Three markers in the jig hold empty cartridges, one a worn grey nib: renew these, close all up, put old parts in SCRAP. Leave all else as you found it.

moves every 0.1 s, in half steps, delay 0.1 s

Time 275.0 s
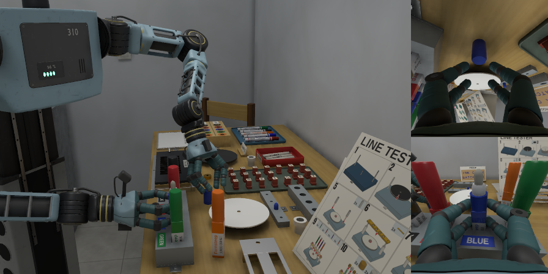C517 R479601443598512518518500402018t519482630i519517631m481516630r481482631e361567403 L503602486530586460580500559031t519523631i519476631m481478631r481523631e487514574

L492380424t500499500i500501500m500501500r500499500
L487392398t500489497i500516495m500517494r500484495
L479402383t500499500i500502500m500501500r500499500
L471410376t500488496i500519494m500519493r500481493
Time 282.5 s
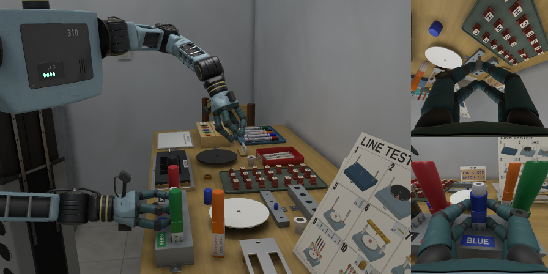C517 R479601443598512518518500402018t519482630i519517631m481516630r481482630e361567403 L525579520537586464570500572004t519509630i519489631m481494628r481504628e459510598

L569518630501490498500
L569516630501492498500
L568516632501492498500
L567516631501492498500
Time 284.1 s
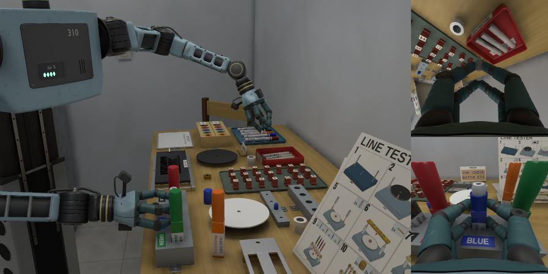C517 R479601444598512518518500402018t519482630i519517631m481516630r481482630e361567403 L551586568541585468561500579004t519509630i519489631m481494628r481504628e458511598

L559542520498492499500
L575556527501490498500
Re500498500 L577570530501490498500e598506432
L566576524501490496500e586530430
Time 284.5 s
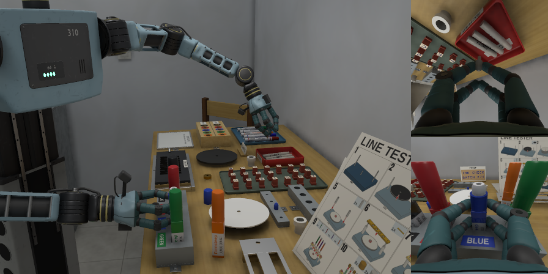C517 R479601444598512517518500402018t519482630i519517631m481516630r481482630e361567403 L561594572542585469558501581004t519509630i519489631m481494628r481504628e471509591

L543582515
L523582507
L510572503
L501558502t500483492i500528483m500521487r500480487
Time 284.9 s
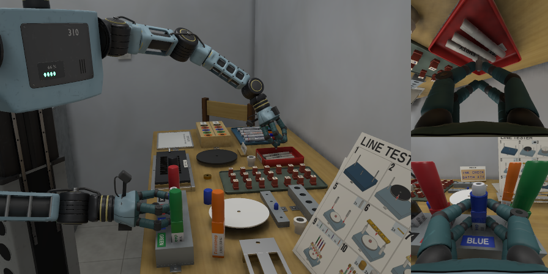C517 R479601444598512517518500402018t519482630i519517631m481516630r481482630e361567403 L567606574544585470556500583004t519509630i519489631m481494628r481504628e480516582

L498538501t500494498i500510496m500507497r500493497
Lt500501500i500499500m500499500r500501500
Lt500503500i500497500m500497500r500503500
Lt500505500i500495500m500495500r500505500
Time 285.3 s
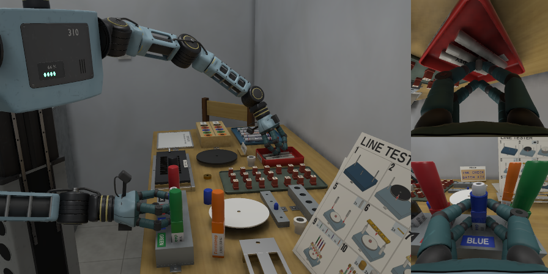C517 R479601444598512518518500402018t519482630i519517631m481516630r481482630e361567403 L567611574545584470556500583009t519511631i519487631m481491629r481506629e481520580

Lt500508500i500492500m500493501r500510501
Lt500507500i500492500m500492502r500510502
Li500492500m500493502r500509502
Li500494500r500506502
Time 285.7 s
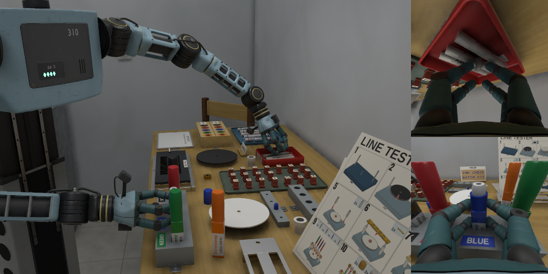C517 R479601444598512518518500402018t519482630i519517631m481516630r481482630e361567403 L567611574545584470556500583022t519519631i519480631m481484630r481515630e481520580

L498500499i500495500
L498496499e497506503
L498476499m500499500e491494514
L497448497i500499501r500501500e478480531
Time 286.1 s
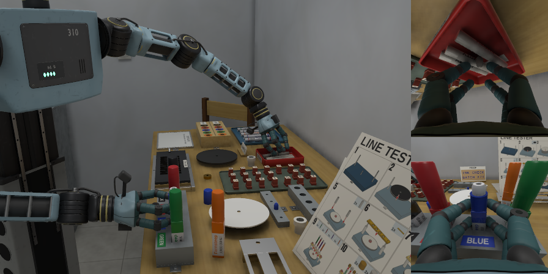C517 R479601444598512518518500402018t519482630i519517631m481516630r481482630e361567403 L567610574544585470556500583027t519519631i519476631m481482631r481518631e481520581

L497410489500498500500i500503501
L493386475500496500500i500504500
L487396440500488500500i500504500
L480424402499482502500i500503500
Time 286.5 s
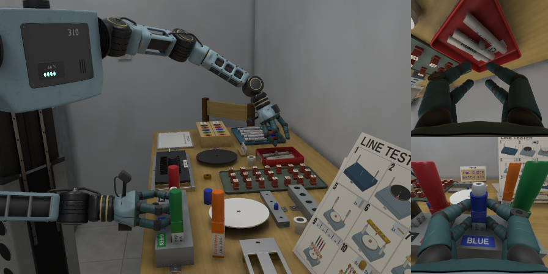C517 R479601444598512518518500402018t519482630i519517631m481516630r481482630e361567403 L567596571545585472554500584024t519519631i519479631m481481631r481519631e475513588

L475456371499476502500
L474478354500472500500
L473490348500470500500
Ri501449452 L472494347500470500500
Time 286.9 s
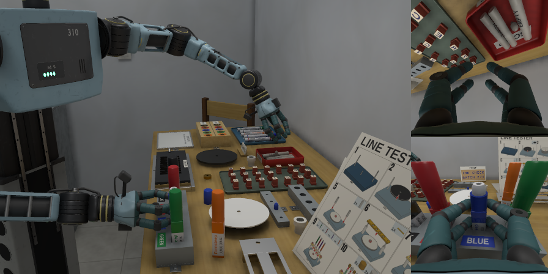C517 R479601444598512518518500402018t519482630i519517631m481516630r481482630e361567403 L563592551547586478542500591023t519520631i519481631m481481631r481519631e474511589

L472496345498470499500
L472498347498470499500
L472498347498470499500e557514438
L472500347500468500500
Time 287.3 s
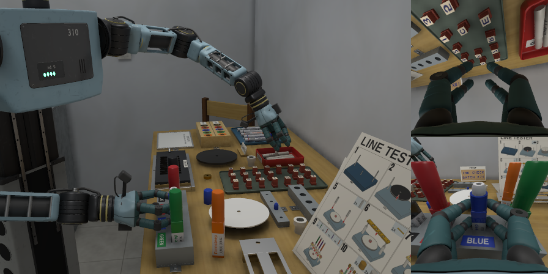C517 R479601444598512517518500402018t519482630i519517631m481516630r481482630e361567403 L559592527549586486527501596022t519520631i519481631m481481631r481519631e481513582

L472498347500468500500
L470498346500470500500
L470498346500470500500
L470500346500470500500
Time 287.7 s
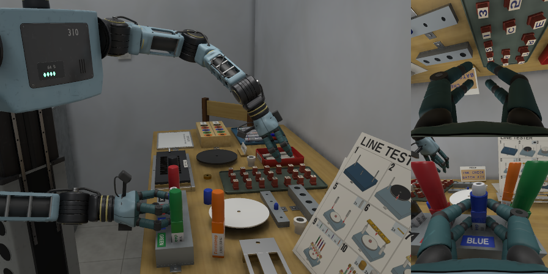C517 R479601444598512517518500402018t519482630i519517631m481516630r481482630e361567403 L555592504550586494511500599022t519520631i519481631m481481631r481519631e490516568

L470500346500470500500e548520364
L468504350500470500500e538520357
L472522366500474500500
L476544388500478500500
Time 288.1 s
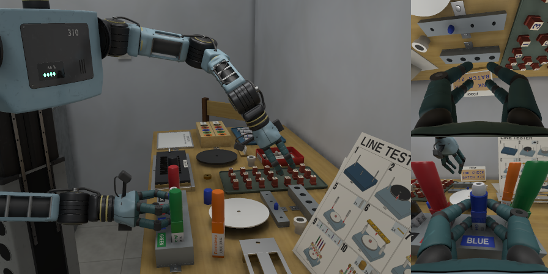C517 R479601443598512517518500402018t519482630i519517631m481516630r481482630e361567403 L551593481550586502495500600022t519520631i519481631m481481631r481519631e497520547

L484560424
L488564457
L493548483
hold
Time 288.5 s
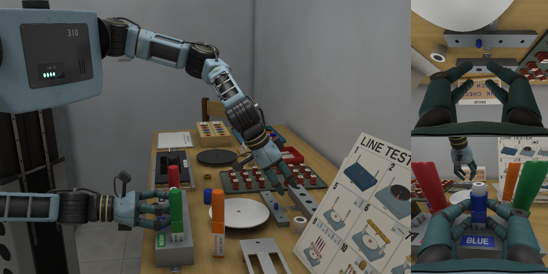C517 R479601443598512518518500402018t519482630i519517631m481516630r481482630e361567403 L550602472550586506489500599022t519520631i519481631m481481631r481519631e496525535

hold
hold
hold
hold
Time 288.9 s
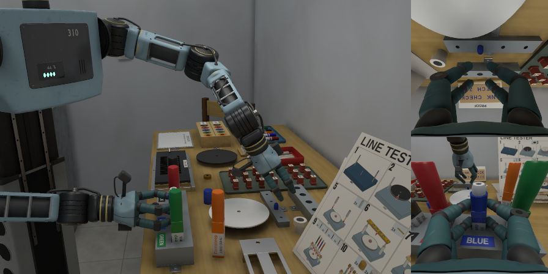C517 R479601443598512518518500402018t519482630i519517631m481516630r481482630e361567403 L549604472550586505489500599022t519520631i519481631m481481631r481519631e496526535

L498510501
L496522501
L494532500
L494536500
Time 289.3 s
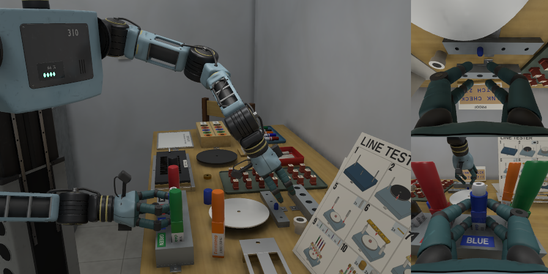C517 R479601443598512518518500402018t519482630i519517631m481516630r481482630e361567403 L549606472550586505490500599022t519520631i519481631m481481631r481519631e496528534

L496534501
L498530501
L498520499
L498512501
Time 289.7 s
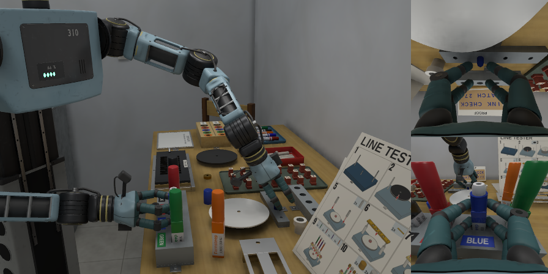C517 R479601443598512518518500402018t519482630i519517631m481516630r481482630e361567403 L549611472550586505489500599022t519520631i519481631m481481631r481519631e495530532

hold
Lt500495500i500505500m500505500r500495500
hold
Li500505500r500495500
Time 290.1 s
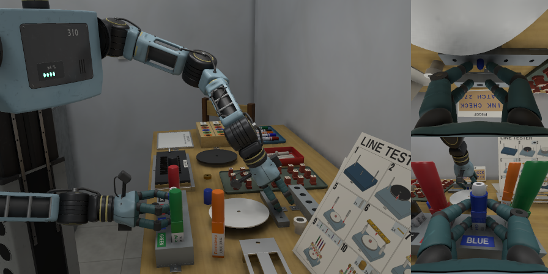C517 R479601443598512518518500402018t519482630i519517631m481516630r481482630e361567403 L549612471550586505490500599017t518516631i519483631m481484631r481516631e495530532

Lt500495500i500505500m500505500r500495500
Lt500495500i500505500m500505500r500495500
Li500505500
Lt500498499i500504499m500503499r500496499
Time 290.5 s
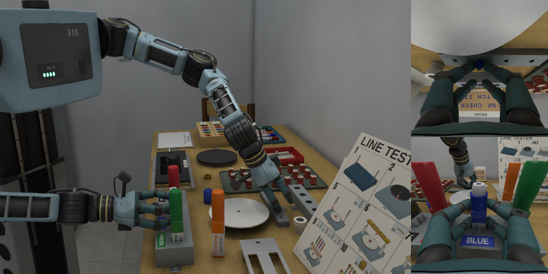C517 R479601443598512518518500402018t519482630i519517631m481516630r481482630e361567403 L549612471550586505490500599010t518512631i519486632m481489631r481511631e495530532

Lt500494497i500511495m500509496r500490496
Lt500489495i500518491m500515492r500484492
Lt500489495i500519491m500515492r500485492
Lt500488495m500514493r500486493
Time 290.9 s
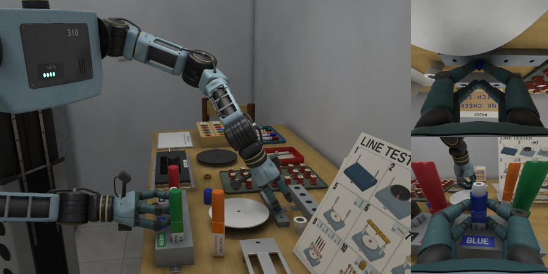C517 R479601443598512518518500402018t519482630i519517631m481516630r481482630e361567403 L549612472550586505489500599006t518511630i519489630m481494629r481505629e495530532

Lr500487493
hold
hold
L498496501
L498476501
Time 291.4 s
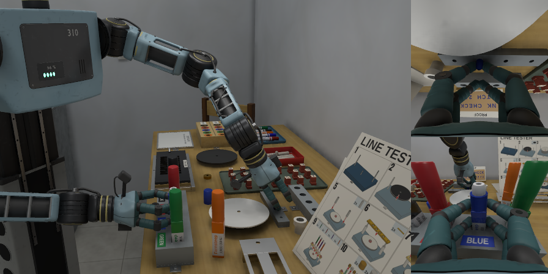C517 R479601443598512518518500402018t519482630i519517631m481516630r481482630e361567403 L549612472550586505489500599005t518510630i519489630m481494629r481505629e495530532

L498450501t500491496i500515494m500510495r500490495
L492418498500502500500t500494498i500509497m500505498r500495498
L483398493500506500500t500496499i500507498m500503499r500497499e514452529
Rt499538477i501449452m501451445 L459396483500518500500t500494498i500510496m500505498r500495498e515446534
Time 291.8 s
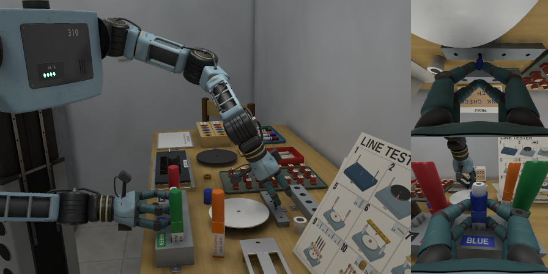C517 R479601443598512518518500402018t519482630i519517631m481516630r481482630e361567403 L548604472550586505490500599006t518511630i519488631m481494629r481506629e496526536

L432408471500530500500t500493497i500512495m500507496r500493496e511454533
Ri501449453m501451445r501551444 L405424461500540500500t500491496i500514494m500509495r500491495
L393438455500548500500t500490495i500516493m500511494r500489494
L387446453502550501500t500489495i500518492m500513494r500487493
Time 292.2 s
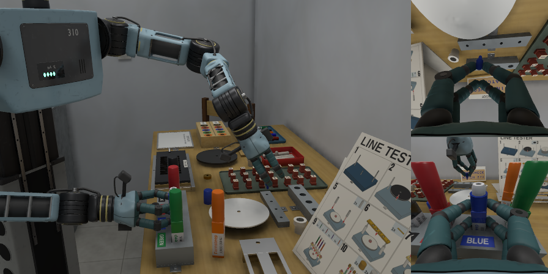C517 R479601443598512518518500402018t518482630i519517631m481516630r481482630e361567403 L538591467551586497505500600006t518510630i519488631m481494629r481506629e498520541

L384448450502552501500
L384450450502552501500i500519491r500487493
L382450449499552502500m500513493
L384452450499554502500e504476487
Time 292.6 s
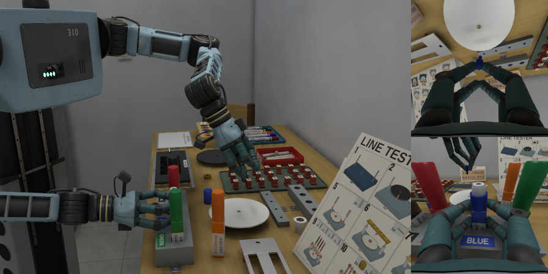C517 R479601443598512518518500402018t518482630i519517631m481516630r481482630e361567403 L521583459548586484532500595005t518510630i519489631m481494629r481505629e498517542

L384452450500554500500e505478485
L384452450500554500500e504478474
L384452450500552500500
L384452450500552500500
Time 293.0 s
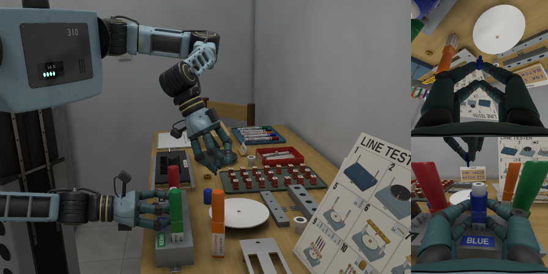C517 R479601443598512518518500402018t518482630i519517631m481516630r481482630e361567403 L503575451542586471557500582005t518510630i519489631m481494629r481505629e499514539

L387458451500550500500
L400484457502544501500
L421516465500536500500
L450542478499524502500t500493498i500513495m500507497r500492497
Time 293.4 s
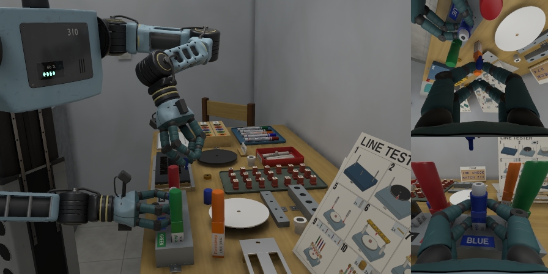C517 R479601443598512518518500402018t518482630i519517631m481516630r481482630e361567403 L487570443533586462576499565005t518510630i519489631m481494629r481505629e499513533

L472550489t500496499i500508497m500503499r500497499
L489540496499506502500
hold
hold
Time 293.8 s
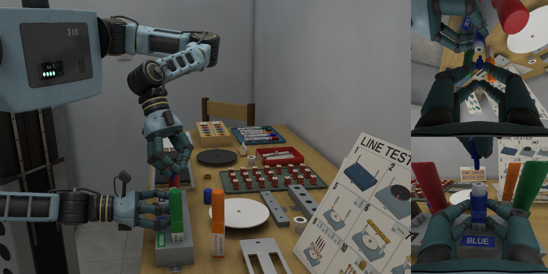C517 R479601443598512518518500402018t518482630i519517631m481516630r481482630e361567403 L482577441530587460581500559006t518511631i519489631m481494629r481506629e498517531

L498502501
hold
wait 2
L501502498501500502500
L501506496503500505500
